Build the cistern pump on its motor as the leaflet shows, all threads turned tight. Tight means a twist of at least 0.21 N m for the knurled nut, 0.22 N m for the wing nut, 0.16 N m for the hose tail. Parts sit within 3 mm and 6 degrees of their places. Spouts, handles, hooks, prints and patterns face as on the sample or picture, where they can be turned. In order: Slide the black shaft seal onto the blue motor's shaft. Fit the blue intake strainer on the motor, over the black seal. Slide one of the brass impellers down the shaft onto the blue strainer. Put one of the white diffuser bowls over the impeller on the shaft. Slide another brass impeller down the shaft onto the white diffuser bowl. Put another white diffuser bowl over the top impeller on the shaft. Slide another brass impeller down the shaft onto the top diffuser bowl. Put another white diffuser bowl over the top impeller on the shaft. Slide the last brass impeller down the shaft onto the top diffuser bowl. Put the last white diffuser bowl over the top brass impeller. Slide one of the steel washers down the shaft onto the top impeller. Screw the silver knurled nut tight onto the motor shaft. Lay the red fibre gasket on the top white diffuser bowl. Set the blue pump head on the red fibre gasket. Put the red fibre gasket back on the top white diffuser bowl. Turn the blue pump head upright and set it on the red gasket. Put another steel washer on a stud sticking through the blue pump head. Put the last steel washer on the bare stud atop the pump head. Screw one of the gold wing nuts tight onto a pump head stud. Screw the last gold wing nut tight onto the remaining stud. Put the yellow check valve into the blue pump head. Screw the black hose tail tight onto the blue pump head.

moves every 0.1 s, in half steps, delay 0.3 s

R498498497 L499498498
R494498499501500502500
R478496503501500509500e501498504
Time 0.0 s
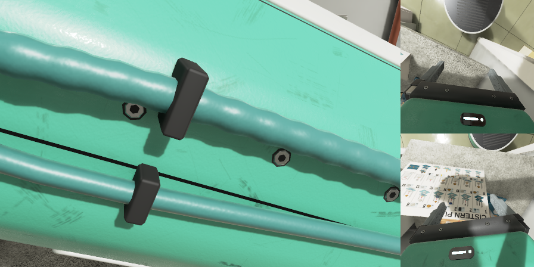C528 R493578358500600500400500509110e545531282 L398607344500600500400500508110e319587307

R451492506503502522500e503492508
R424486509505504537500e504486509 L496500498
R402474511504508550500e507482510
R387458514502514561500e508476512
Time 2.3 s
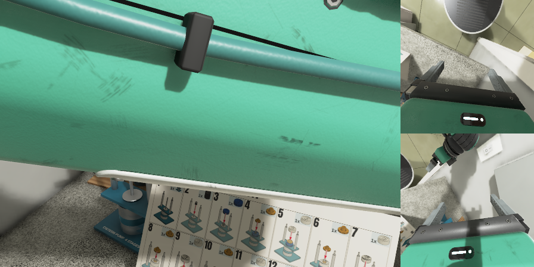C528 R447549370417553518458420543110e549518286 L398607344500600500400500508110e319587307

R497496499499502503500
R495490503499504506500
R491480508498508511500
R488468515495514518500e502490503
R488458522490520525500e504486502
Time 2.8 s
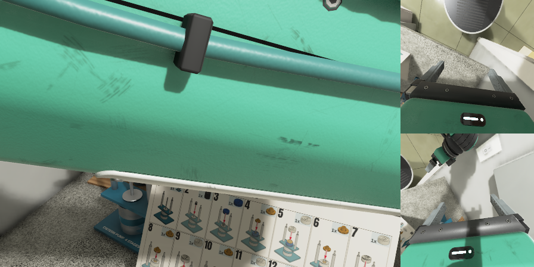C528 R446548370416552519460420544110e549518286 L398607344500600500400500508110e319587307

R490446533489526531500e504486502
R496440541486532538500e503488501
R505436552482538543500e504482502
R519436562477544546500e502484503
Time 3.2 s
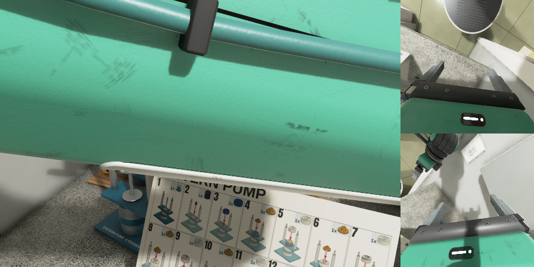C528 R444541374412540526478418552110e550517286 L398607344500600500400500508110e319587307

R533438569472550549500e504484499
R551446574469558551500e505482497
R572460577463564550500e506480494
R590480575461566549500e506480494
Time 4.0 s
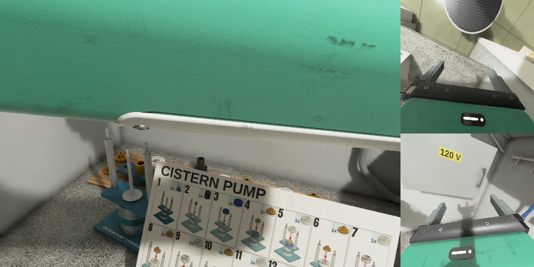C528 R464522403440508579572462558110e552509285 L398607344500600500400500508110e319587307

R622580485444574534500
R613588460441570531500
R598590438441566527500e503480493
R583586422443562523500e503482493
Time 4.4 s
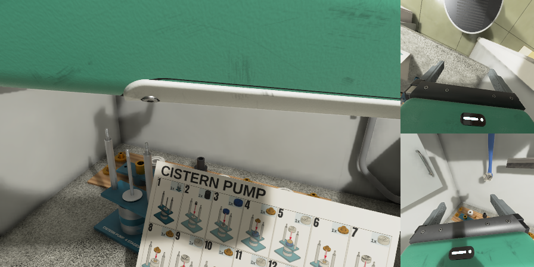C528 R491533410483531593598506517110e553504283 L398607344500600500400500508110e319587307

R565578410444558517500e502488496
R551568402448550515500e501488494
R537552402451544513500e503486493
R525540407456536509500
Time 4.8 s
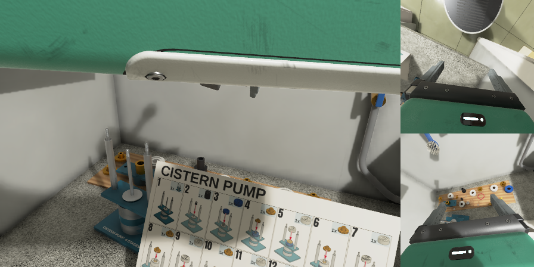C528 R511552397514567573591520464110e554500280 L398607344500600500400500508110e319587307

R515530416461530506500
R510520431468522506500
R505512449476516504500
R501506466485510503500
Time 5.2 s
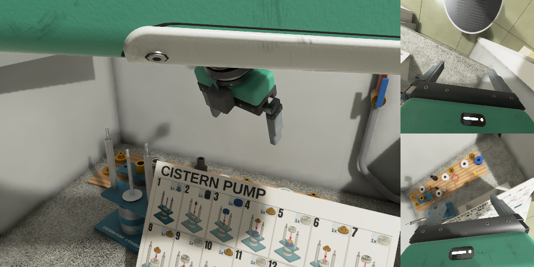C528 R519563377525588540574509434110e554497278 L398607344500600500400500508110e319587307

R498500482
R496498493497502499500
R496498498
R497498499500500500500
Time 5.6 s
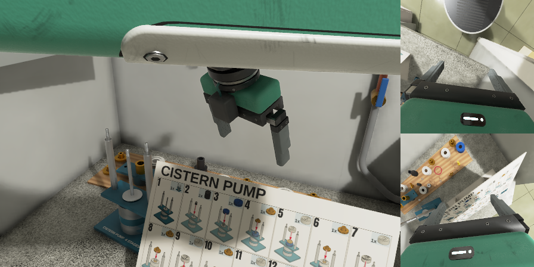C528 R521566368525594523566501425110e554497277 L398607344500600500400500508110e319587307

hold
B501497504
B503490514
B507479529
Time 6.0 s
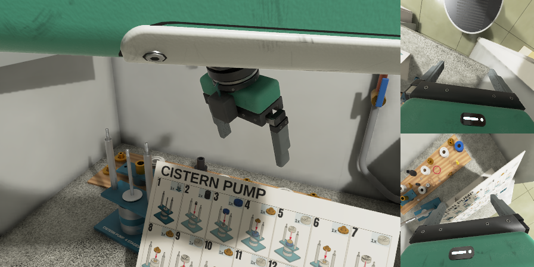C528 R521566368525594522566500425110e554497277 L398607344500600500400500508110e319587307

B511468544
B515458557
B517452565
B519449571
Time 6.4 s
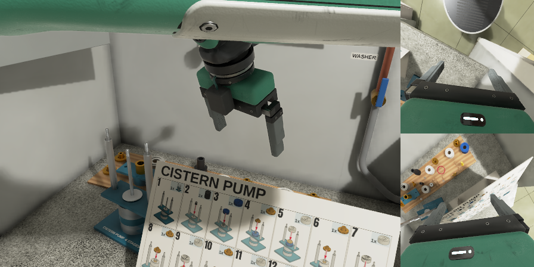C528 R519566376524594524570500429110e557497285 L398607345501600500400501502110e322587305

B519448572
B519449571
B517454564
B514461555
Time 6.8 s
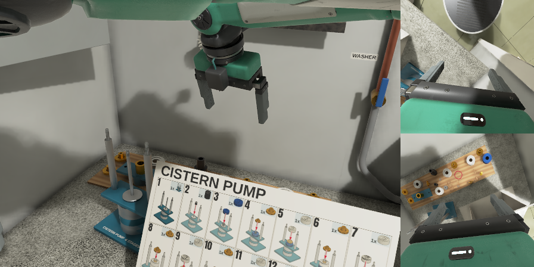C528 R516567406519594528583500444110e569497321 L403607352500600500401500483110e334587298

B511470543
B507480529
B503490513
hold
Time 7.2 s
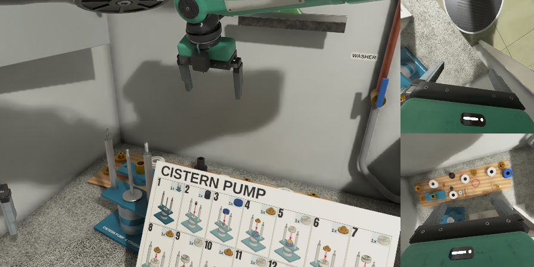C528 R506567432513594531592500460110e574497360 L405607359500600500406500465110e347587292

hold
hold
hold
hold
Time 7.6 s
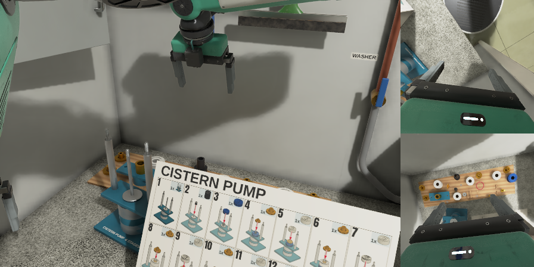C528 R503566436512594532593500463110e574497371 L404607359500600500407500462110e351587290

hold
hold
hold
hold
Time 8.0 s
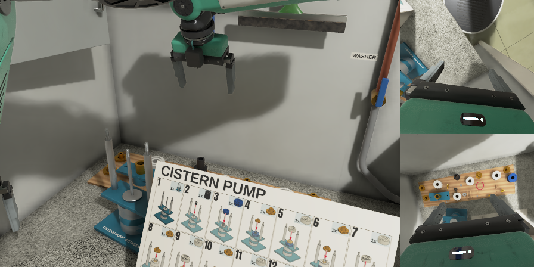C528 R503567437512594532593500463110e574497371 L405607360500600500407500462110e351587291

hold
R500502498 L500502498
R500514498e498518502 L500514498e500516502
R498530496e498534502 L500532498e500534502
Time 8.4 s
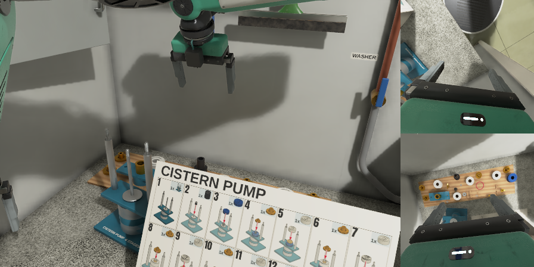C528 R503566436512594532593500463110e574497371 L404607359500600500407500462110e351587291

R498540496e498544502 L498542496e500544502
R498536498e500542502 L498538498e502542504
R500526496e500534500 L498526498e502532504
R500510496 L500510498e502514504
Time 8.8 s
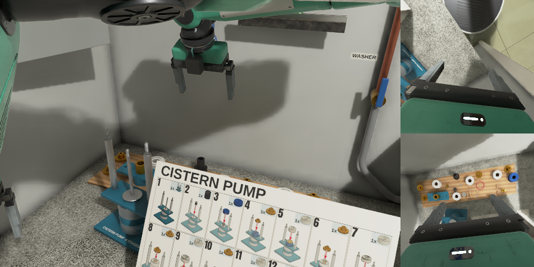C528 R503571436512594532593500463110e574500371 L405612359500600500407500462110e351590291

hold
hold
hold
hold
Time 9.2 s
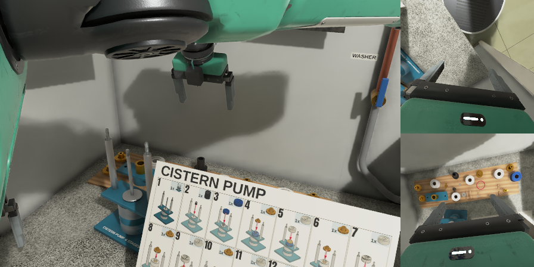C528 R503576436512594532593500463110e574507371 L405617359500600500407500462110e351597291

E497500
E482499
E461497
E447496
E453496
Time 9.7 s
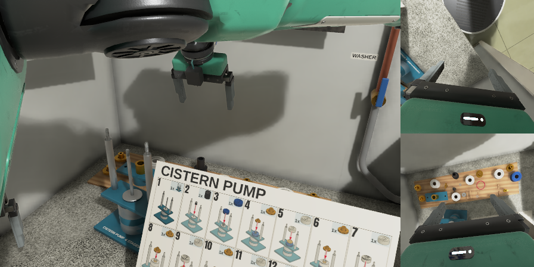C528 R503576436512594532593500463110e574507371 L405617359500600500407500462110e351596291

hold
hold
hold
hold
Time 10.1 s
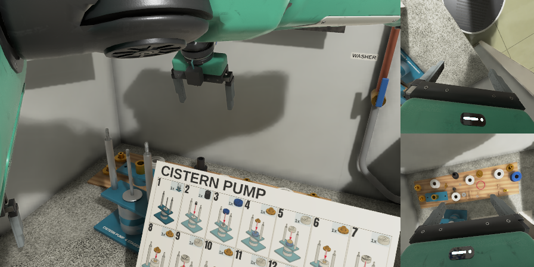C528 R503576436512594532593500463110e574507371 L405617359500600500407500462110e351596291

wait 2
R497500499500500500460
R494508502502500499460
R492522507504500499460
R484544516508500497460
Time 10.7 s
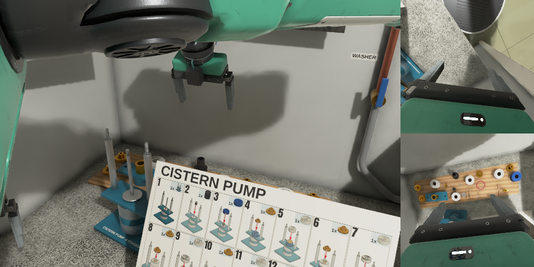C528 R503576436512594532593500463109e574507371 L405617359500600500407500462110e351596291

R477566527509500497477
R473582532511500496500
R472590535513502495500
R470592536513502495500
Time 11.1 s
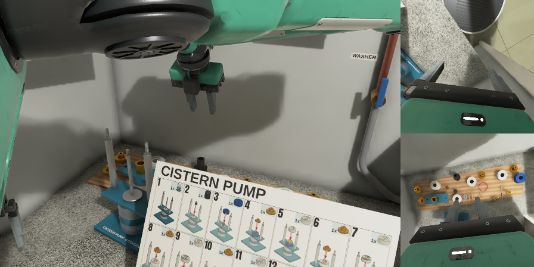C528 R501583439514593535593500463037e572509374 L405617359500600500407500462110e351596291

R470592536513500494500e448550545
R470590536515500495500
R470588536515500495500
R473590532513500495500
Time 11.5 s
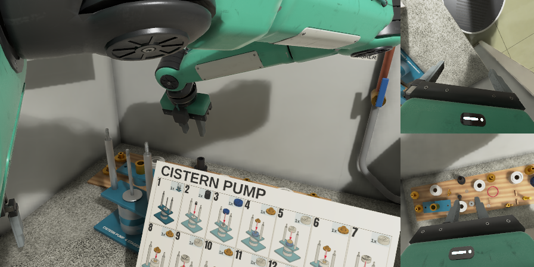C528 R495603448517589542593500462037e563519382 L405617360500600500407500462110e351596291

R474588530511500496500
R484578520508502497500
R491564510506500498500
R494546502
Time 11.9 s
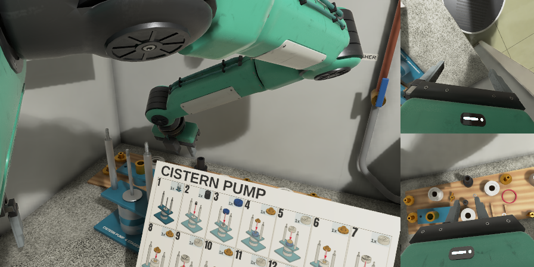C528 R489623456520584551593500462037e552531390 L404617359500600500407500462110e351596291

R497532499
R499514498
hold
hold
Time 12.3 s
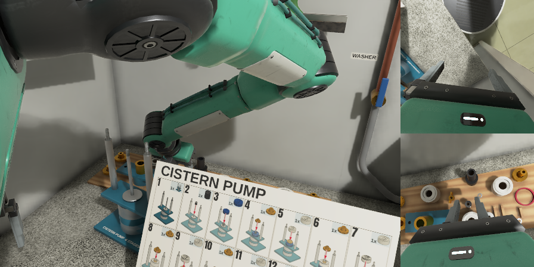C528 R487636459521582553593501462037e544540392 L405617359500600500407500462110e351596291

hold
hold
hold
R500496500
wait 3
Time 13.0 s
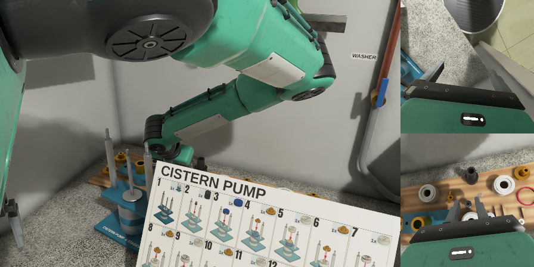C528 R487637459521582553593501462037e544541392 L405617359500600500407500462110e351596291

R498504501
R498512501
R498522501
R497530499
R499532498
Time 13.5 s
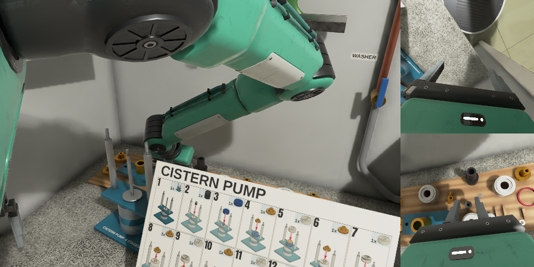C528 R487638459521582553593501462037e543541392 L405617359500600500407500462110e351596291

R499530496e481512506
R499522496e485508505
R499512498
hold
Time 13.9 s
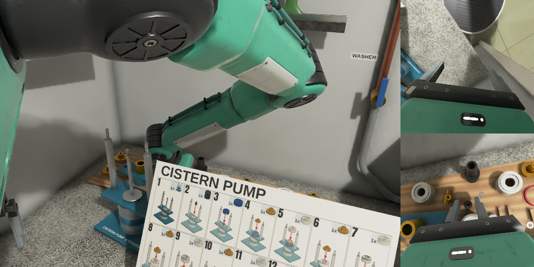C528 R487644460521582553593501462037e540544392 L405617359500600500407500462110e351596291

hold
R499498498500502500463
hold
R499498498500500500500
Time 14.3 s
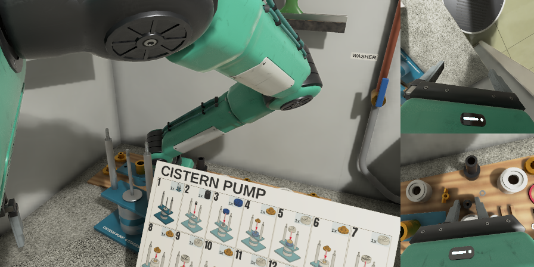C528 R486647459521582553593501462037e539545393 L405617359500600500407500462110e351596291

hold
R499496498
R499486498
R499470496
R496452495
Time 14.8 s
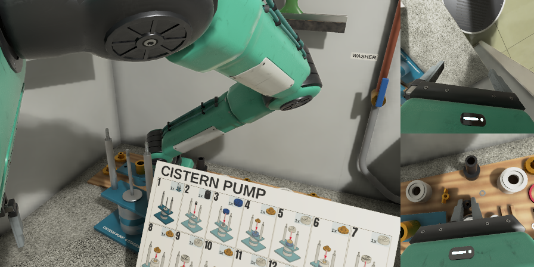C528 R486647460521582553592501462019e539545393 L404617359500600500407500462110e351596291

R496436493
R490426484
R484422472
R473418458
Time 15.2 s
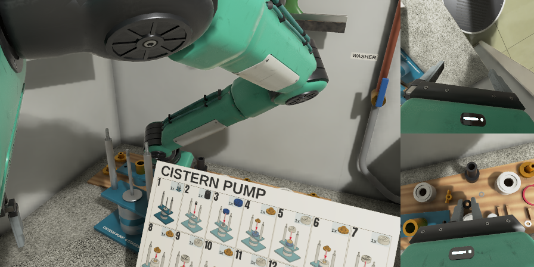C528 R486640459521582553593501462019e541543393 L405617359500600500407500462110e351596291

R468414450
R466416444
R466416444
R465416442
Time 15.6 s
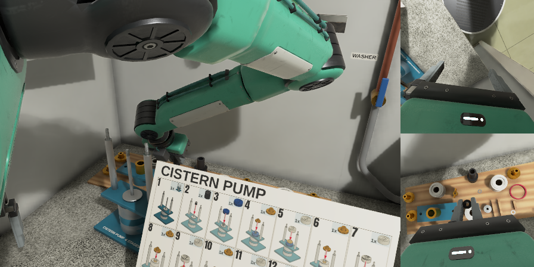C528 R482624452521582553593501462019e547536392 L405617359500600500407500462110e351596291

R463418441e497482510
R460422438e491480516
R459424436e486488515
R458428432
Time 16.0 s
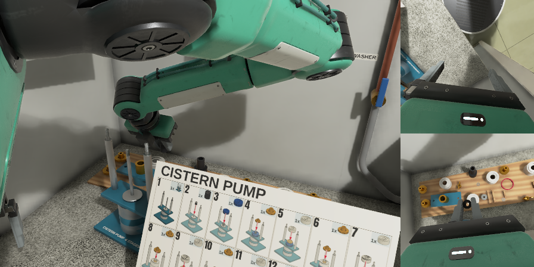C528 R474604439521582553593501462019e550530392 L405617359500600500407500462110e351596291

R457432430
R461440435499500498500
R466450444
R474472456
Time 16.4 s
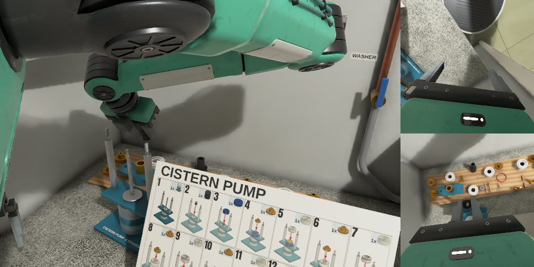C528 R467591427521582553593501462019e548529394 L405617359500600500407500462110e351596291

R480496467
R488522479
R494534487
R496530495
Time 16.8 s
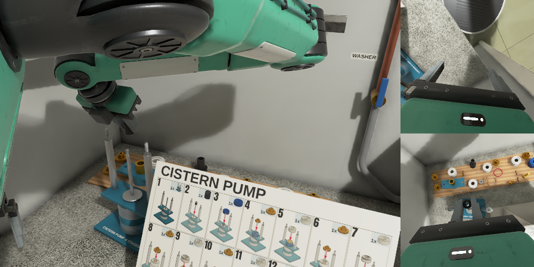C528 R461582416522582553593500462019e542530398 L404617359500600500407500462110e351596291

R499520496
hold
hold
hold
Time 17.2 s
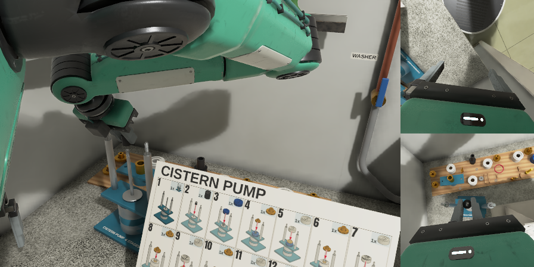C528 R460589414522582553593500462019e539533398 L405617359500600500407500462110e351596291

R497504499
R497510499503500501500
R499514496
R499512496
R499510496
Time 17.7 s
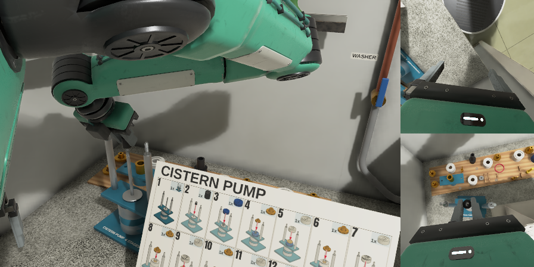C528 R460590414522582553593500462019e539534398 L405617359500600500407500462110e351596291

R499510496
hold
R499506498
hold
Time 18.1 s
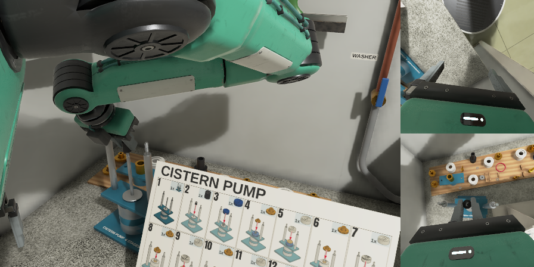C528 R460592414521581554593501462019e539535397 L405617359500600500407500462110e351596291

hold
R499516498
R499528498
R499548498
R499568498
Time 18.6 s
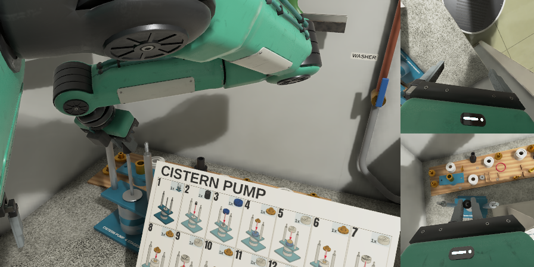C528 R460593414521581554593501462019e539536397 L404617359500600500407500462110e351596291

R499578498
R499582498e490524495
R499582498
R499580498
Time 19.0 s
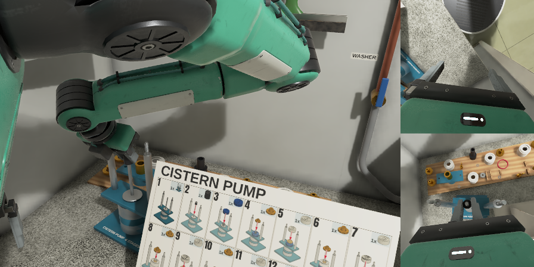C528 R460602414522581555592501462019e538539396 L405617359500600500407500462110e351596291

R499570498
R499558498
R499544498
R499534498
